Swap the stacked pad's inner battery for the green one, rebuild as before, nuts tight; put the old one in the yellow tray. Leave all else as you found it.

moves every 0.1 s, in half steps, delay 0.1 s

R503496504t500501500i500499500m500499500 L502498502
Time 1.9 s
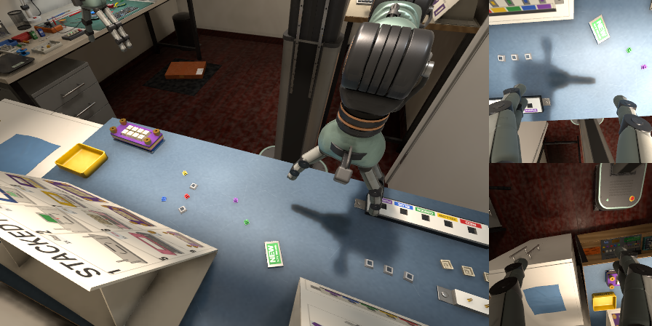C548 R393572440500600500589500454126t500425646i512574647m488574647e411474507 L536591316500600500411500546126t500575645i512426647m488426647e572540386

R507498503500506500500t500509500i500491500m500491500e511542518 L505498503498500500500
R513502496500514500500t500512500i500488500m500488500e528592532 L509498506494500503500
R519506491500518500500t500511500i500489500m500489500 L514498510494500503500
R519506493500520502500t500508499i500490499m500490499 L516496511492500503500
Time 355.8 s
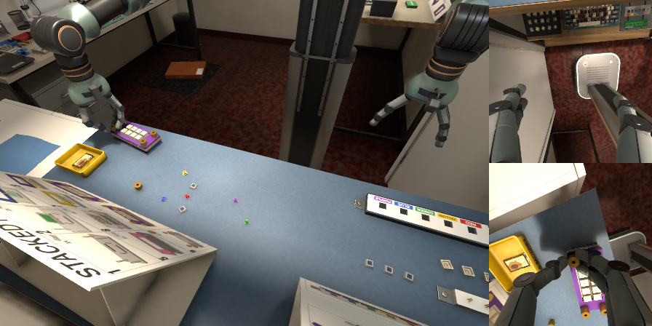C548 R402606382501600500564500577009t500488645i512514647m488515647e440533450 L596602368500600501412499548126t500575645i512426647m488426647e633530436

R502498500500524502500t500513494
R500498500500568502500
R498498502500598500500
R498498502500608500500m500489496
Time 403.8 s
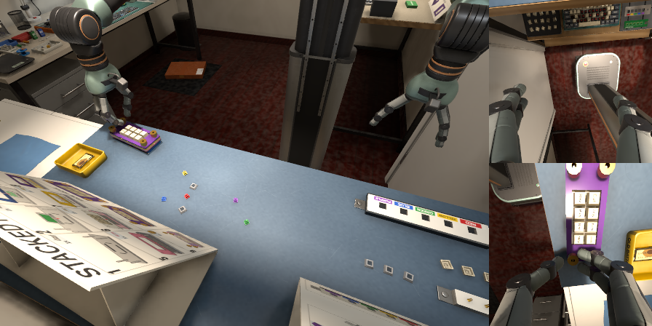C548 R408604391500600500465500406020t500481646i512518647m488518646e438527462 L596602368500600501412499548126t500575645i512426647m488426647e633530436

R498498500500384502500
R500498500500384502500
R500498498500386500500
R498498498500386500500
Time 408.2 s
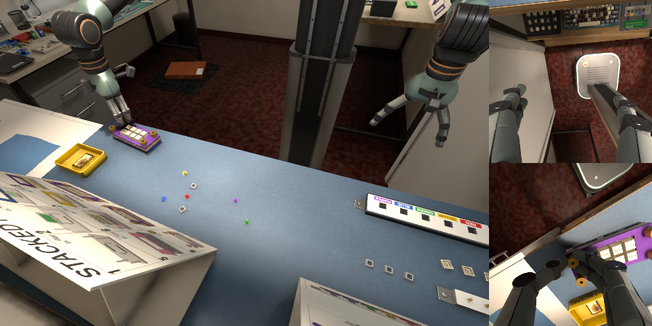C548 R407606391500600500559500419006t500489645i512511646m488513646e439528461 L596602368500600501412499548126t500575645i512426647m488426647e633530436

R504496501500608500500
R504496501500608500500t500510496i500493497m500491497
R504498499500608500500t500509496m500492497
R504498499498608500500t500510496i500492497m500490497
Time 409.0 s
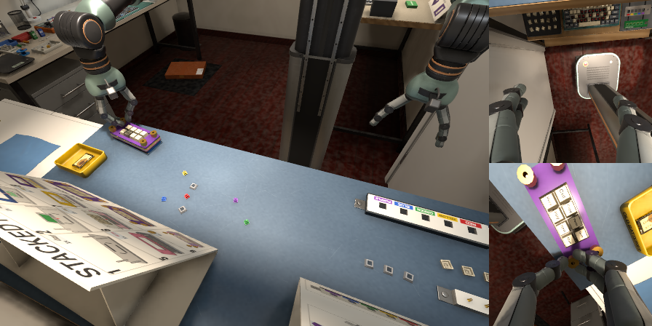C548 R408606391500600499415500447006t500489645i512511646m488513646e439529461 L596602368500600501412499548126t500575645i512426647m488426647e633530436

R502498500500610500500t500512495i500490496m500489496
R502498500500608500500t500514494i500489495m500488495
R502498500500608500500t500512495i500491497m500489496
R500498498500610498500t500509496i500494497m500492497
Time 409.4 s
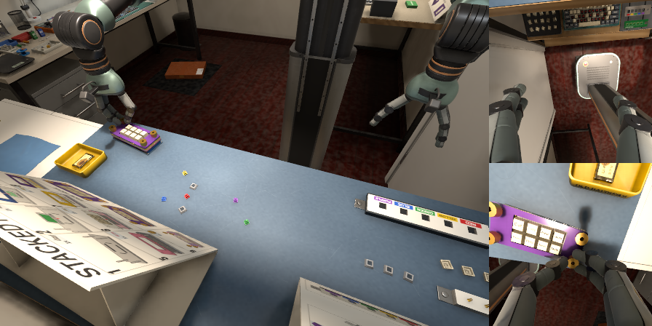C548 R408606390500600500403500525006t500489645i512511646m488513646e439529461 L596602368500600501412499548126t500575645i512426647m488426647e633530436

R500498498500610498500
R500498500500606500500t500510496i500493497m500491497
R500498500500606500500m500492497
R500498500500604500500t500509496
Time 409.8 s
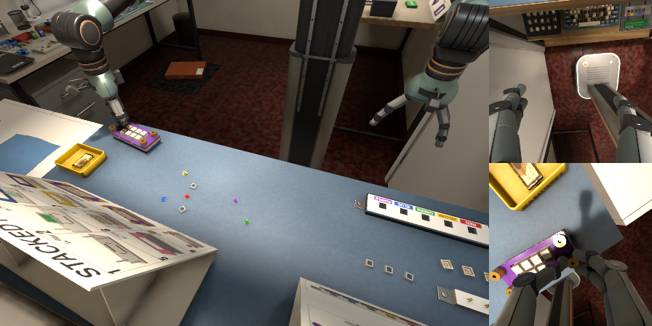C548 R408606390500600500452500588006t500489645i512511646m488513646e439529460 L596602368500600501412499548126t500575645i512426647m488426647e633530436

R500498500500574500500
R502498500500528500500
hold
Rt500510495m500491496
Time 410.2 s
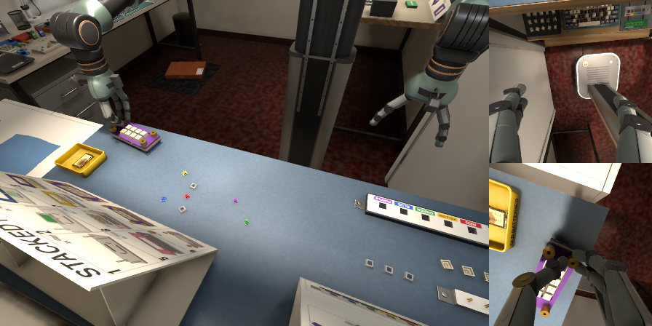C548 R407606390500600500503500600006t500489645i512511646m488513646e439529460 L596602368500600501412499548126t500575645i512426647m488426647e633530436

Rt500509496i500493498m500492497
Rt500504499i500497499m500497499
R504496499t500499500i500501500m500501500
Rt500498500i500502500m500502500
Rt500497500i500503500m500503500
Rt500496500i500503500m500504500
Ri500503499
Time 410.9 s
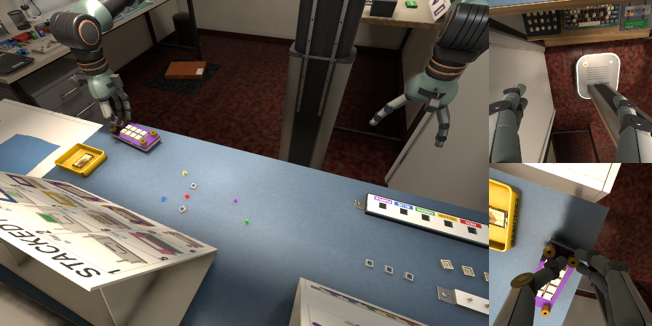C548 R407606389500600500502500600012t500486645i512515647m488516646e439529460 L596602368500600501412499548126t500575645i512426647m488426647e633530436

Rm500502500
Ri500502499m500500499
Ri500501500m500499500
Rt500498500i500500501
R500494502500492500500i500500501m500500501
R500490502500478500500
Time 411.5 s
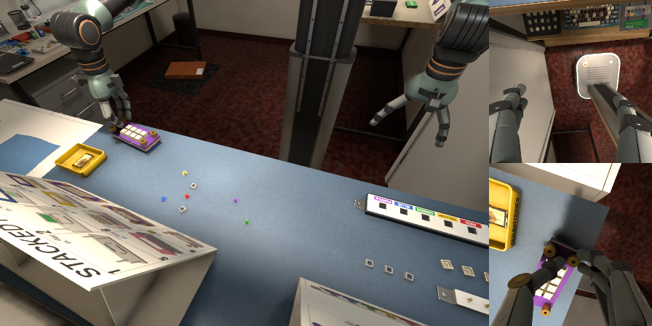C548 R408606389500600500502500600018t500483645i512518646m488518646e439529460 L596602368500600501412499548126t500575645i512426647m488426647e633530436

R502490502500444500500
R504492501500408502500
R506494501500390502500
R504498501500388500500
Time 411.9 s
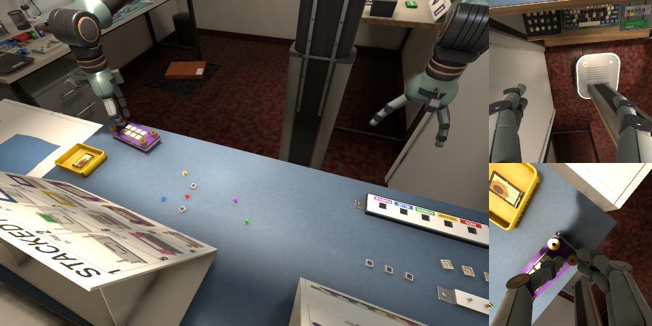C548 R408605390500600500461500592019t500481645i512518646m488518647e439528461 L596602368500600501412499548126t500575645i512426647m488426647e633530436

R502498502500386500500i500501500
R503498504500386500500
R503498504500384500500
R501498504500386500500
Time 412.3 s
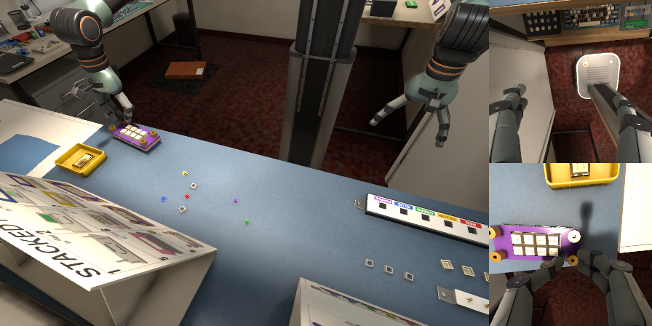C548 R408605390500600500405500531020t500481645i512518647m488518647e439528461 L596602368500600501412499548126t500575645i512426647m488426647e633530436

R501498504500386500500
R501498504500384500500
R501498504498386500500
R498498502498388502500
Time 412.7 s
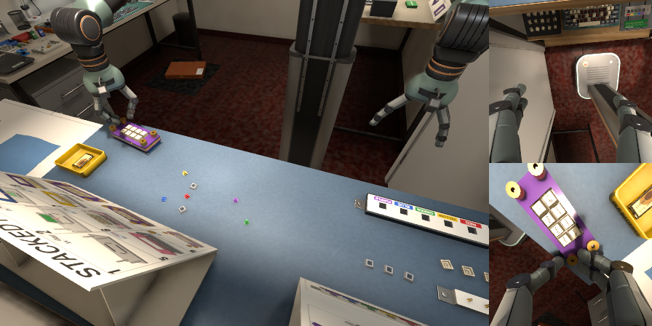C548 R408605391500600500415500447020t500481645i512518647m488518647e438528462 L596602368500600501412499548126t500575645i512426647m488426647e633530436

R498498502500386502500
R498498500500386500500
R498498500500386500500
R498498500500384502500
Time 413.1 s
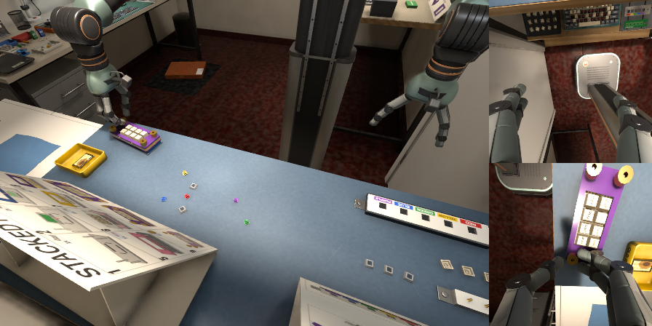C548 R408605391500600499483499401020t500481645i512518647m488518647e438527462 L596602368500600501412499548126t500575645i512426647m488426647e633530436

R500498500500386502500
R500498498500384500500
R500498498500388500500
R500500498500384502500
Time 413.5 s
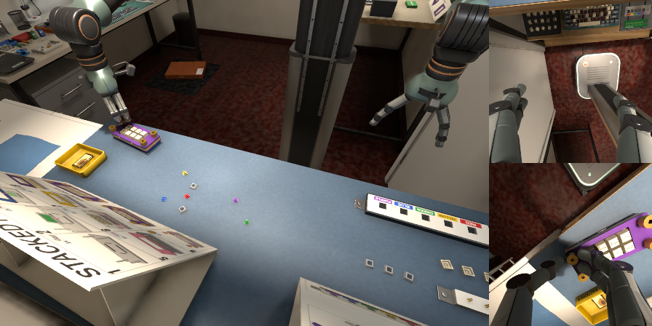C548 R407604391500600499565499424020t500481645i512518647m488518647e437527462 L596602368500600501412499548126t500575645i512426647m488426647e633530436

R500500498500386502500
R501498496500384500500
R501498496500386500500
R502500498500390502500
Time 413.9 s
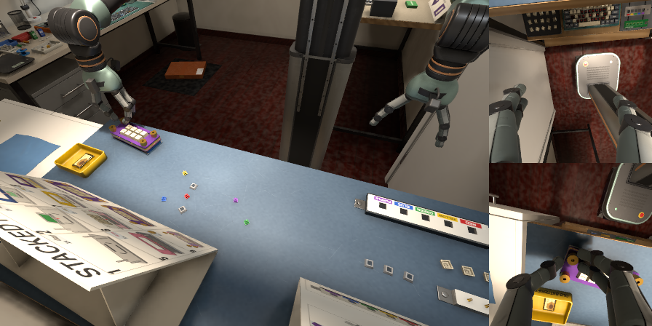C548 R407605390500600499600500500020t500481645i512518647m488518647e438527461 L596602368500600501412499548126t500575645i512426647m488426647e633530436

R502504500500422502500
R502508500500468500500
R502506500
hold
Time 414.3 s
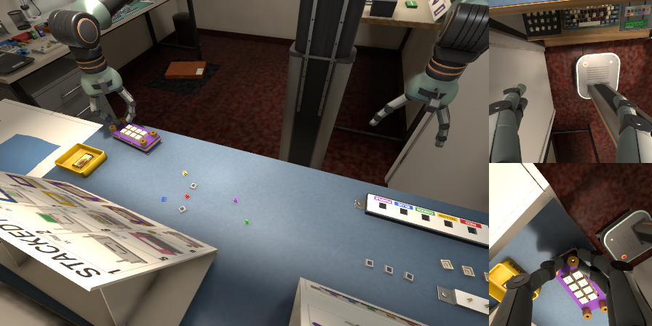C548 R407606390500600500584500554020t500481645i512518647m488518647e439529460 L596602368500600501412499548126t500575645i512426647m488426647e633530436

hold
Rt500505500i500495500m500494500
hold
Rt500505500i500495500m500494500
Rt500505500i500495500m500494499
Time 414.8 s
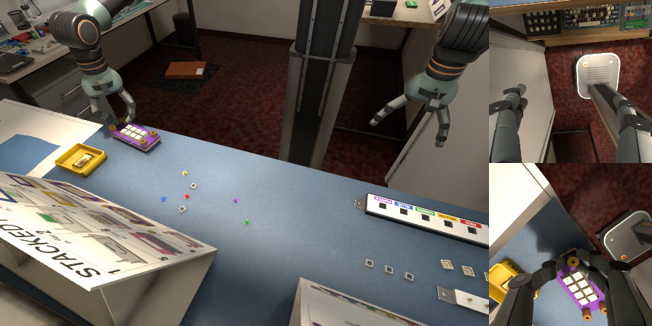C548 R407606390500600500585500553013t500484646i512516647m488514647e439529460 L596602368500600501412499548126t500575645i512426647m488426647e633530436

Rt500505500i500499500m500499499
Rt500501500i500499500m500497499
Rt500506497i500495498m500493498
Rt500511495i500490496m500488496
Rt500514493i500487495m500486495
hold
Rt500514493
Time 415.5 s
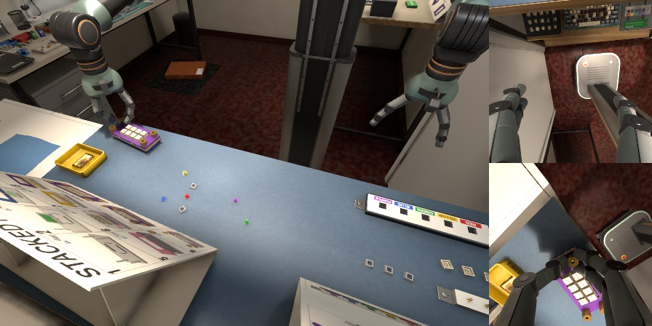C548 R407606390500600500585500553006t500489645i512512646m488511647e439529460 L596602368500600501412499548126t500575645i512426647m488426647e633530436

hold
R500498500500514500500
R500498502500556500500
R501498504500592500500
R501498504500606500500
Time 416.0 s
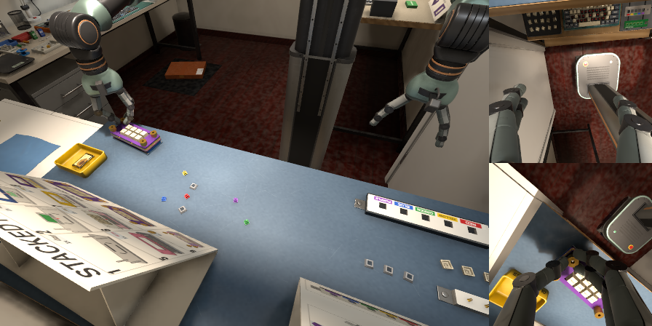C548 R407606390500600500596500528006t500489645i512512646m488511647e439529460 L596602368500600501412499548126t500575645i512426647m488426647e633530436

R501498504500610500500
R503498504500610500500
R503498504500608500500
R505498503500610500500
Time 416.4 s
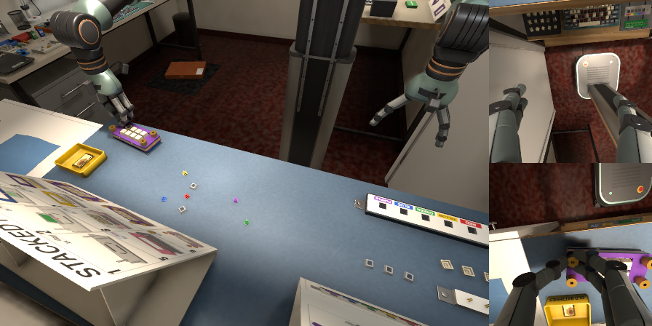C548 R407606391500600499586500448006t500489645i512512646m488511647e439528461 L596602368500600501412499548126t500575645i512426647m488426647e633530436

R505498503500610500500
R504498501500610500500
R504498501500610500500
R506498501500612498500
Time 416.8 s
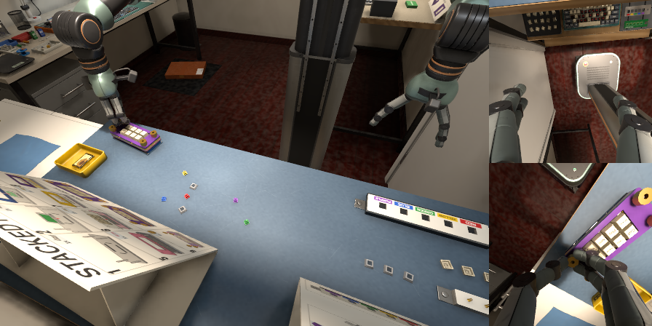C548 R407606391500600500519500402006t500489645i512512646m488511647e439528462 L596602368500600501412499548126t500575645i512426647m488426647e633530436

R506498499500608498500
R506498499500608500500
R506498497500612500500
R506498497500612500500
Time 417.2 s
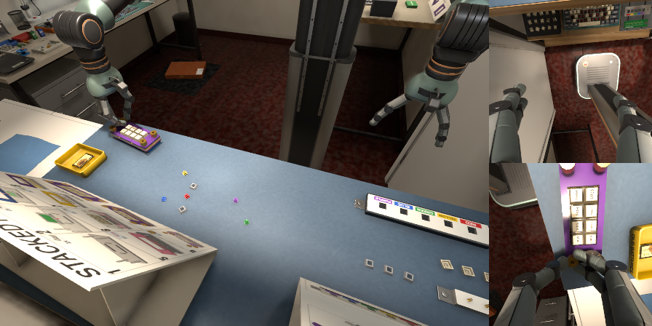C548 R408606391500600500441500419006t500489645i512512646m488511647e439528462 L596602368500600501412499548126t500575645i512426647m488426647e633530436

R504498497500610500500
R503498495500608500500
R503498495500612498500
R501498496498612498500
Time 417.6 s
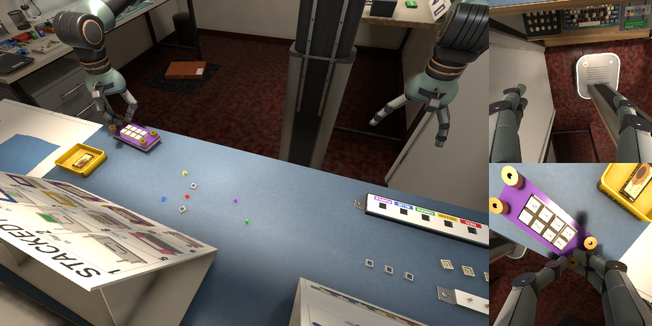C548 R408607391500600500400500490006t500489645i512512646m488511647e439529461 L596602368500600501412499548126t500575645i512426647m488426647e633530436

R501498496500608500500
R499498496500608500500
R499498496500608500500
R499498496500612500500m500487494
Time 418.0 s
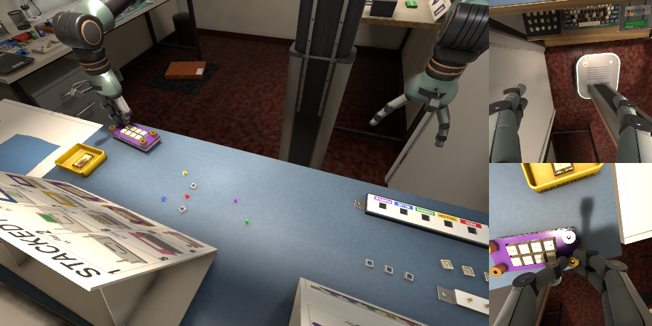C548 R408607390500600500425500566006t500489645i512512646m488511647e440529461 L596602368500600501412499548126t500575645i512426647m488426647e633530436

R497498496500610500500
R498498498500610500500
R498498498500596500500
R498498500500554500500
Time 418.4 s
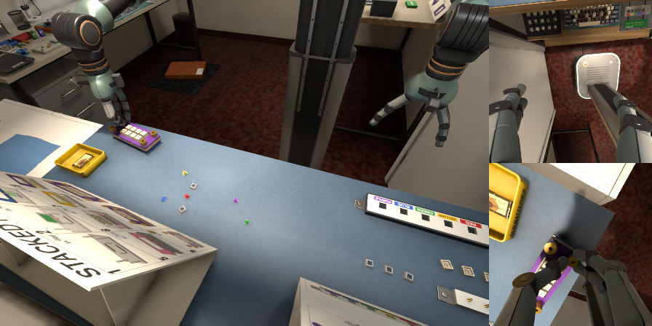C548 R408607389500600500497500600005t500489645i512512646m488511647e440530460 L596602368500600501412499548126t500575645i512426647m488426647e633530436

R504498501500472500500
hold
hold
R502498500
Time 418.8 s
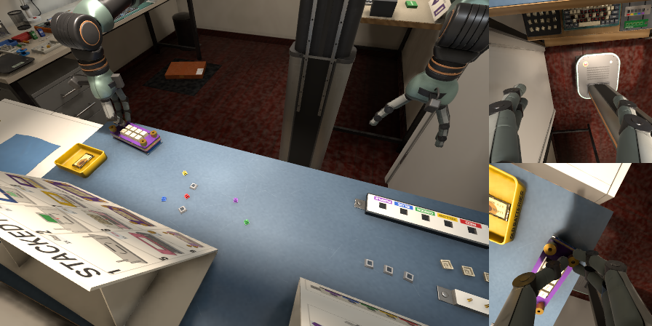C548 R408607390500600500492500600005t500489645i512512646m488510646e440530460 L596602368500600501412499548126t500575645i512426647m488426647e633530436

hold
Rt500512494i500490496m500489496
Rt500505497i500496498m500496498
Rt500496500i500503500m500504500
Rt500492501i500506500m500508500
Rt500492501i500506500m500508500
Ri500506501m500507500
